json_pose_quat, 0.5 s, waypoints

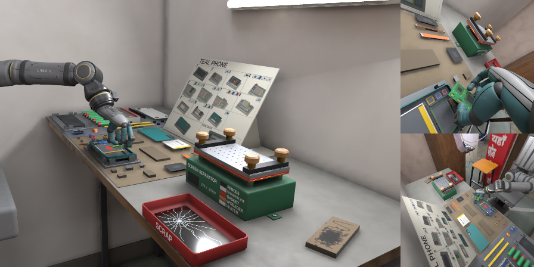R 441 -48 46, 1 -6 -100, 32 -94 6, 17, tips 14 18 91, 14 59 92, 6 37 59. Base. Camera 98 -946 353, 53 80 -26, 84 -54 4
{"arm": {"position": [0.441, -0.048, 0.046], "rotation": [0.030, 0.986, 0.163, -0.002], "gripper": 0.017, "thumb": [0.014, 0.018, 0.091], "index": [0.014, 0.059, 0.092], "middle": [0.006, 0.037, 0.059]}, "base": [0.000, 0.000, 0.000]}

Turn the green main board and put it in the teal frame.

{"arm": {"position": [0.432, -0.019, 0.029], "rotation": [0.038, 0.999, 0.000, 0.001], "gripper": 0.015, "thumb": [0.014, 0.019, 0.091], "index": [0.015, 0.056, 0.091], "middle": [0.006, 0.036, 0.059]}}
